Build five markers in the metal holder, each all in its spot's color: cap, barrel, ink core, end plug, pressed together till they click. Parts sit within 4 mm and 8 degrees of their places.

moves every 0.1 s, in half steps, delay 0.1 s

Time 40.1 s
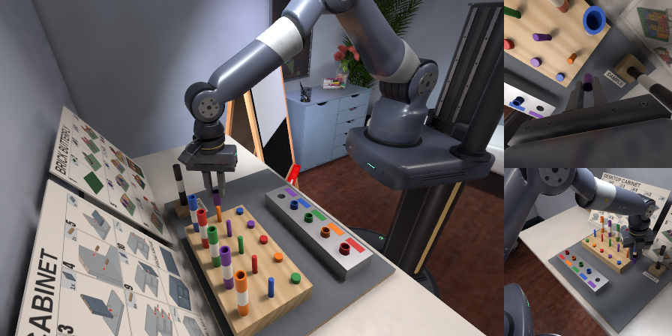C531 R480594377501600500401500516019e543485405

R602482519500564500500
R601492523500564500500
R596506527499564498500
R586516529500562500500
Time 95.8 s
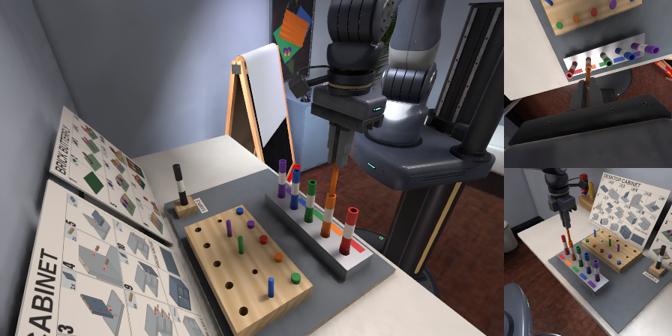C531 R540559352502600500449501586008e586456406

R501544502
R501552502
R501556504
R501548502
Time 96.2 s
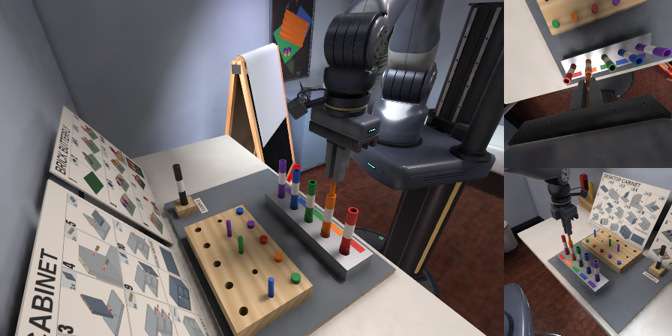C531 R540569352502600501449500586008e583458403

R501534502
R501516502
hold
hold
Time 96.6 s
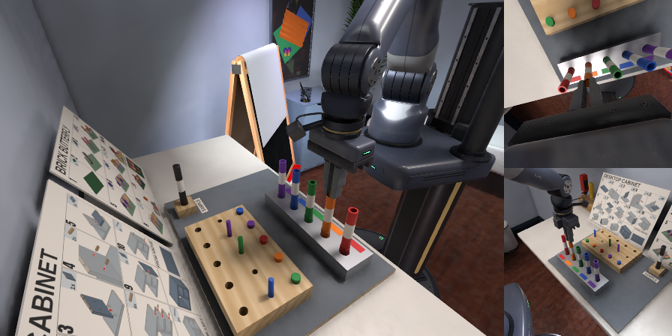C531 R540577352502600501449500586008e580461399

R499498503500500500515
hold
hold
hold
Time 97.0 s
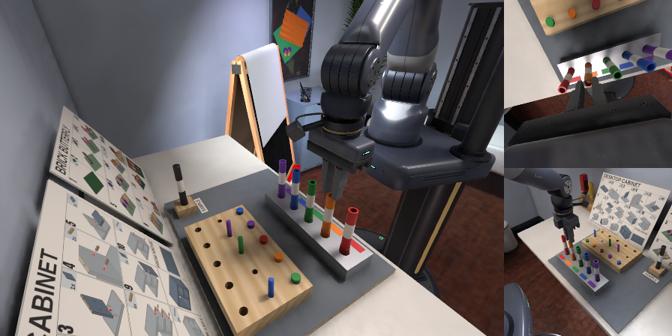C531 R539577352502600501449500586021e580461399

hold
hold
hold
R487496501501500502500
